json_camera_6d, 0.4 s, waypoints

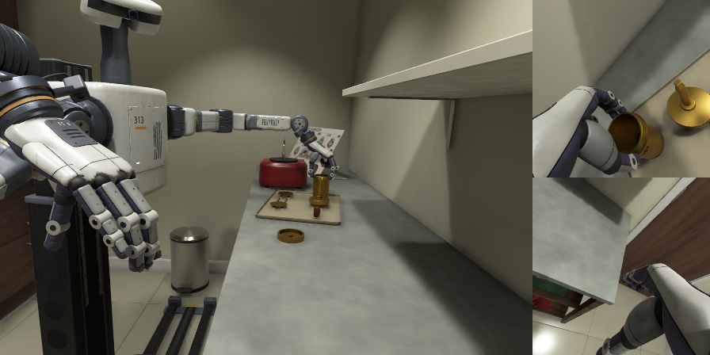R -179 73 366, -3 98 19, 98 7 -19, 96, tips 15 -12 123, 21 106 124, 4 106 125, -13 107 122, -28 104 102. L 224 -9 1358, -3 98 19, -95 -9 30, 60, tips 15 -8 125, 24 -83 126, 7 -83 125, -10 -40 66, -22 -39 60. Base. Camera 1147, 3 -98 -19
{"right": {"position": [-0.179, 0.073, 0.366], "rotation": [0.196, -0.181, 0.964, 0.980, 0.067, -0.187], "gripper": 0.096, "thumb": [0.015, -0.012, 0.123], "index": [0.021, 0.106, 0.124], "middle": [0.004, 0.106, 0.125], "ring": [-0.013, 0.107, 0.122], "little": [-0.028, 0.104, 0.102]}, "left": {"position": [0.224, -0.009, 1.358], "rotation": [-0.307, 0.172, -0.936, -0.951, -0.089, 0.296], "gripper": 0.060, "thumb": [0.015, -0.008, 0.125], "index": [0.024, -0.083, 0.126], "middle": [0.007, -0.083, 0.125], "ring": [-0.010, -0.040, 0.066], "little": [-0.022, -0.039, 0.060]}, "base": [0.000, 0.000, 0.000]}

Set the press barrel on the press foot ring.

{"right": {"position": [-0.179, 0.073, 0.366], "rotation": [0.196, -0.181, 0.964, 0.980, 0.067, -0.187], "gripper": 0.096, "thumb": [0.015, -0.012, 0.123], "index": [0.021, 0.106, 0.124], "middle": [0.004, 0.106, 0.125], "ring": [-0.013, 0.107, 0.122], "little": [-0.028, 0.104, 0.102]}, "left": {"position": [0.223, -0.009, 1.358], "rotation": [-0.307, 0.167, -0.937, -0.951, -0.091, 0.296], "gripper": 0.042, "thumb": [0.017, -0.039, 0.120], "index": [0.023, -0.069, 0.124], "middle": [0.006, -0.069, 0.122], "ring": [-0.010, -0.040, 0.063], "little": [-0.021, -0.040, 0.057]}, "base": [0.000, 0.000, 0.000]}
